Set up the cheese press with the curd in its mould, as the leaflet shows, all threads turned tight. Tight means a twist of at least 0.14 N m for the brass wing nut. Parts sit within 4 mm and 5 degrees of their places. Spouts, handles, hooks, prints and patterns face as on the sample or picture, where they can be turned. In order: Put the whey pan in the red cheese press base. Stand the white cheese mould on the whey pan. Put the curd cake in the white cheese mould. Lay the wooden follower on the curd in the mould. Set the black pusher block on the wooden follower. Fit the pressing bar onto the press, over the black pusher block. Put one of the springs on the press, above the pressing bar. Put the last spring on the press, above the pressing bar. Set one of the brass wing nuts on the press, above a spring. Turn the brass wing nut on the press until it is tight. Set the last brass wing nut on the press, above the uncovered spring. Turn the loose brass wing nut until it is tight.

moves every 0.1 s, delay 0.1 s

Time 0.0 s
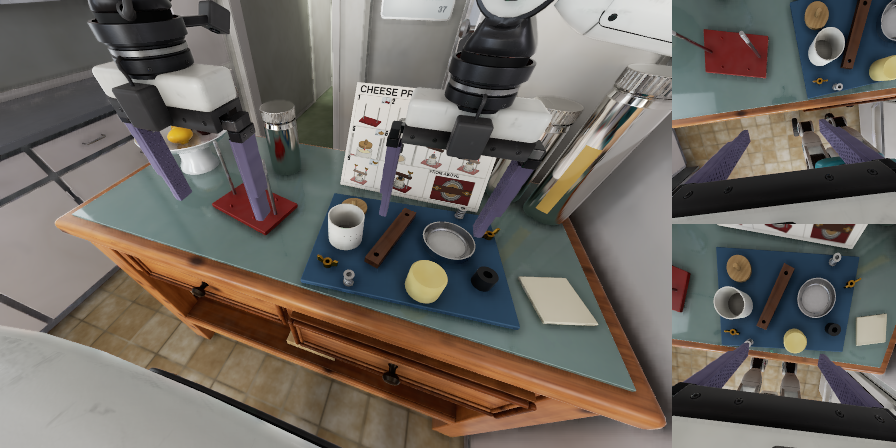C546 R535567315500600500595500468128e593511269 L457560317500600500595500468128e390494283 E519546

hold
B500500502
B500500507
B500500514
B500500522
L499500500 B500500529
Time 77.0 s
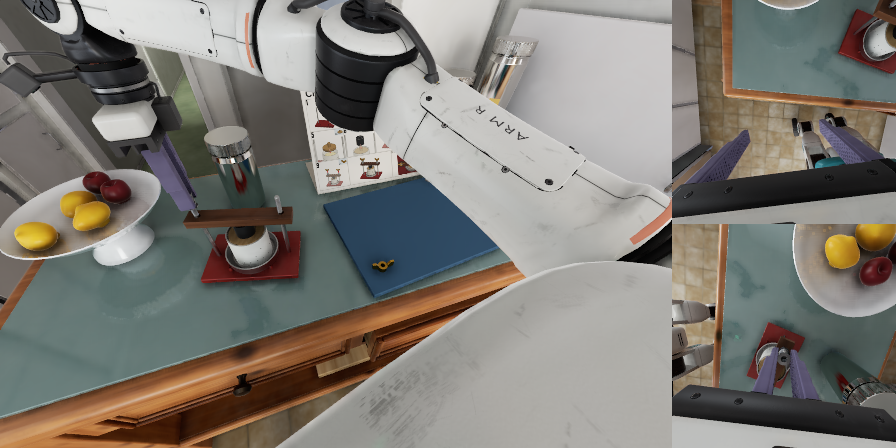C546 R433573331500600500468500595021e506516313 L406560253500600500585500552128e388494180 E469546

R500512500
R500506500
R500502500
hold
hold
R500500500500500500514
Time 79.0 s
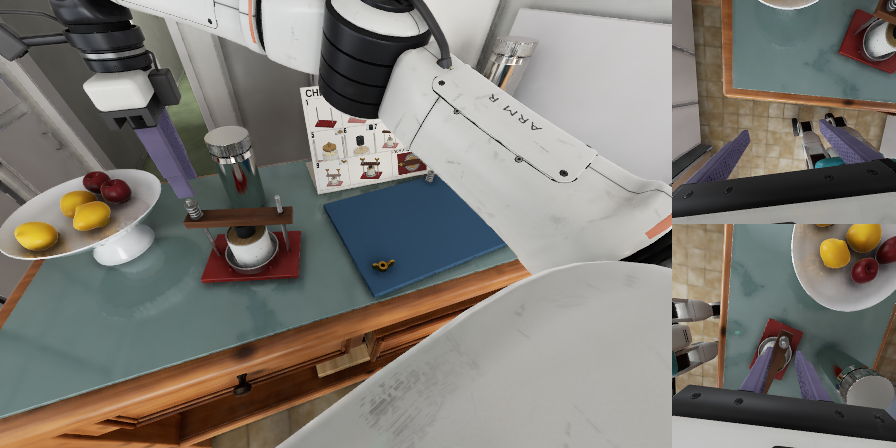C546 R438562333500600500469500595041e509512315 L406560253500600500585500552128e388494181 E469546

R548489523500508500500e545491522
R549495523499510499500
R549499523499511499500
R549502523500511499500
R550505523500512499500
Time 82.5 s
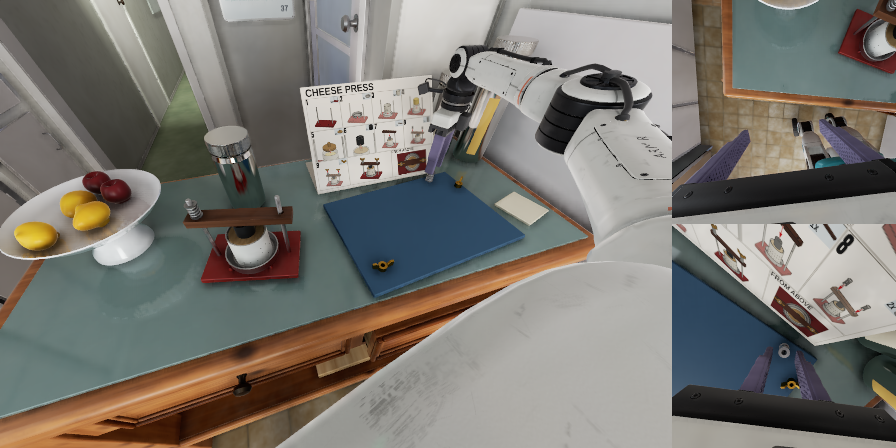C546 R572602404500600500566500575041e581533329 L406560253500600500585500552128e388494180 E469546

R500515500
R499511500
R500506500
hold
hold
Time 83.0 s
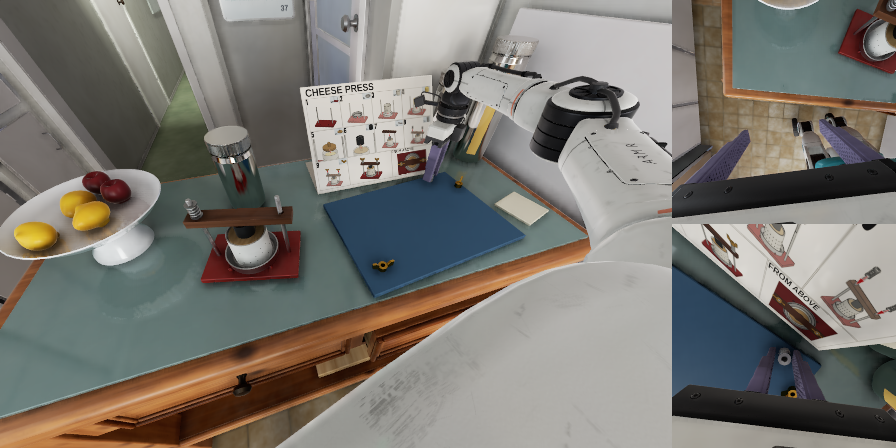C546 R572608404501600500566499575031e581536329 L406560253500600500585500552128e388494180 E469546

R500500500500500501487
hold
R500500500500500500500
hold
R500500500500500500497
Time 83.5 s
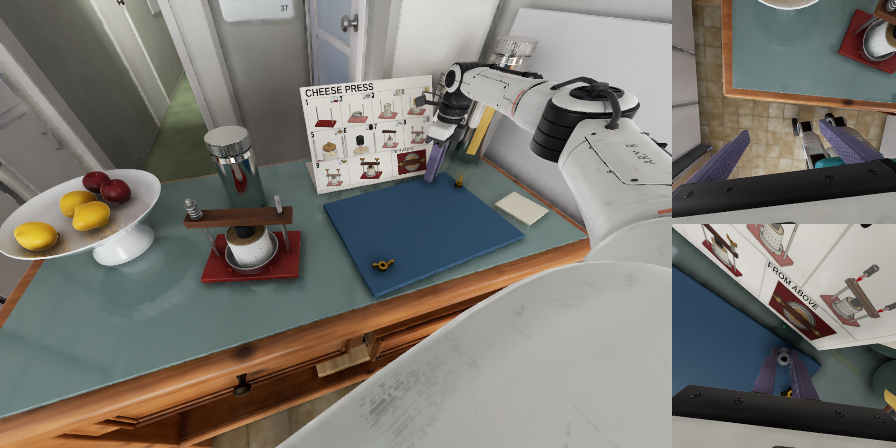C546 R572608404500600500566500575021e581536329 L406560253500600500585500552128e388494180 E469546

hold
hold
R499491499
R497481497
R491473491500499500500
R484468484500498500500
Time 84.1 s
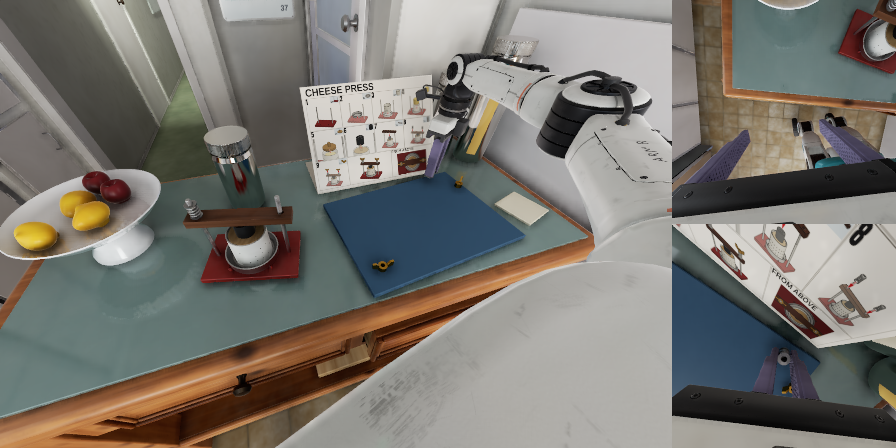C546 R571604403500600500566500575021e582534329 L406560253500600500585500552128e388494180 E469546

R477466477500495500500
R471467472499491500500e516484490
R468469470499488500500e511487493
R467471468499487500500e509490493
R465473468499486500500
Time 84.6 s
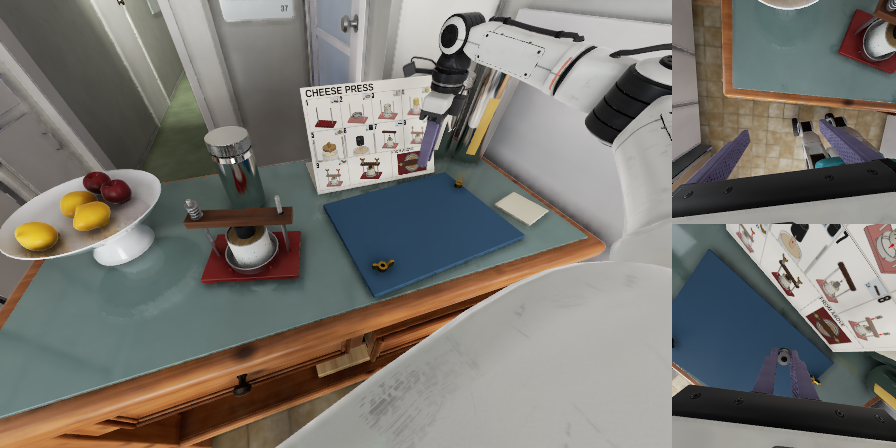C546 R556585389500600501554499584021e592527324 L406560253500600500585500552128e388494181 E469546

R464474468499486500500
R462474468499486501500
R462475469499486501500
R461476470499486500500
R460477471499486500500
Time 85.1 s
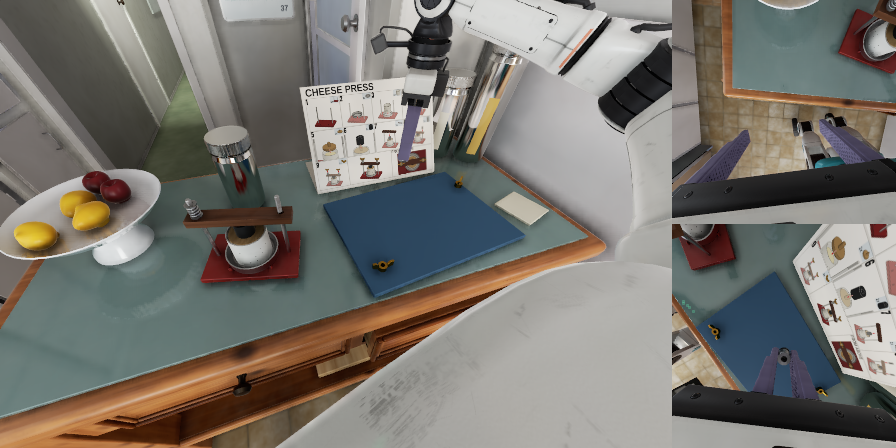C546 R538572373500600501532499595021e592522323 L406560253500600500585500552128e388494181 E469546

R459477472499486500500e480484506
R458477473499486500500e478482505
R457479473499486500500
R456480475499486500500
R455482476500486501500
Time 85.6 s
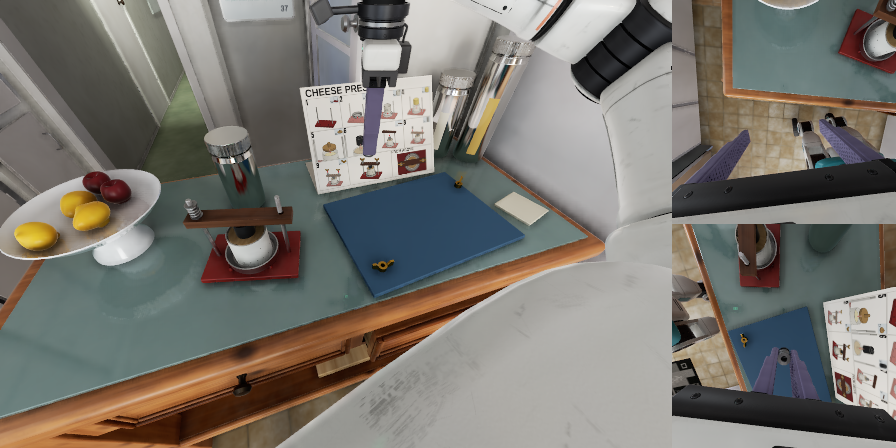C546 R513559356501600500503500600021e580515326 L406560253500600500585500552128e388494181 E469546

R454485476500486501500
R453489476500486500500e463487502
R452494475499486500500e461489501
R453502475499488501500e463495501
R456510475500490501500e465498500
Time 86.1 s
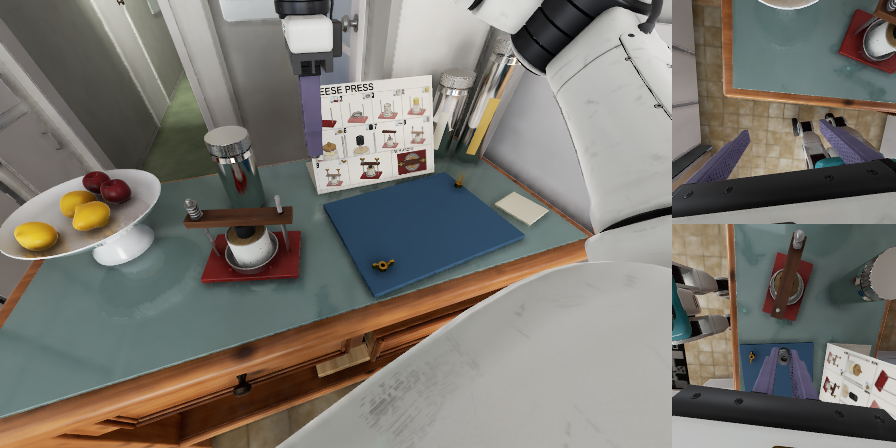C546 R488553343501600500477500597021e559508328 L406560253500600500585500552128e388494181 E469546

R464518479500493501500e472504501
R474523485500496500500e481506501
R485522492
R494517496
R499509498
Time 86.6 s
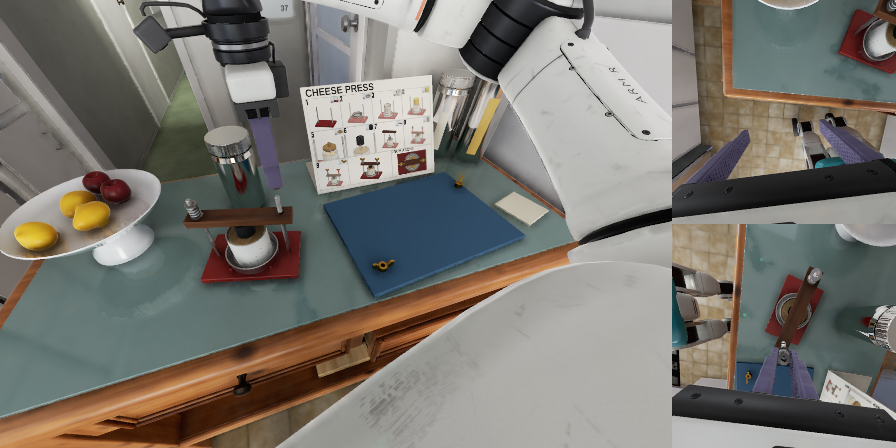C546 R473563334501600500468500595021e546509329 L406560253500600500585500552128e388494180 E469546

R500502500500500501500
hold
hold
R500506500
R500511500
